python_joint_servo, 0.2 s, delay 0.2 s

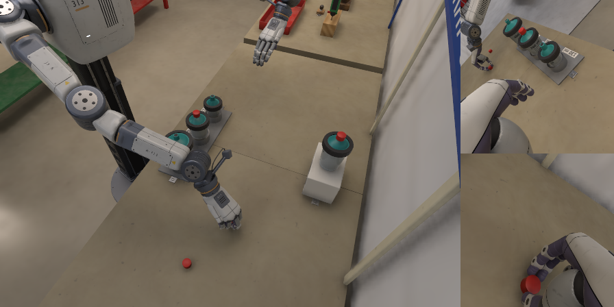R joints 67 4 -82 25 51 -40 39, 776 -120 919, 0 0 -100, 100 -5 0, 21, tips 16 28 125, 24 64 126, 7 64 126, -10 40 66, -22 39 60. L joints 77 75 -84 78 126 -81 -91, 481 450 1093, 0 0 -100, -4 100 0, 96, tips 15 20 118, 21 -114 120, 4 -115 121, -12 -115 117, -28 -112 97. Torso joints 849. Base. Camera 1038 -412 1731, -41 47 -78, 76 65 -1
right.servo_j([1.168, 0.066, -1.433, 0.443, 0.884, -0.700, 0.679])
right.gripper.move(0.021)
right.move_thumb(0.016, 0.028, 0.125)
right.move_index(0.024, 0.064, 0.126)
right.move_middle(0.007, 0.064, 0.126)
right.move_ring(-0.010, 0.040, 0.066)
right.move_little(-0.022, 0.039, 0.060)
left.servo_j([1.344, 1.316, -1.465, 1.361, 2.192, -1.418, -1.581])
left.gripper.move(0.096)
left.move_thumb(0.015, 0.020, 0.118)
left.move_index(0.021, -0.114, 0.120)
left.move_middle(0.004, -0.115, 0.121)
left.move_ring(-0.012, -0.115, 0.117)
left.move_little(-0.028, -0.112, 0.097)
torso.move(0.849)
base.move(0.000, 0.000, 0.000)

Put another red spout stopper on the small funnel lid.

right.gripper.move(0.003)
right.move_thumb(0.017, 0.045, 0.120)
right.move_index(0.022, 0.056, 0.124)
right.move_middle(0.006, 0.056, 0.123)
right.move_ring(-0.010, 0.040, 0.063)
right.move_little(-0.021, 0.039, 0.058)
left.move_index(0.020, -0.114, 0.119)
left.move_little(-0.028, -0.111, 0.097)
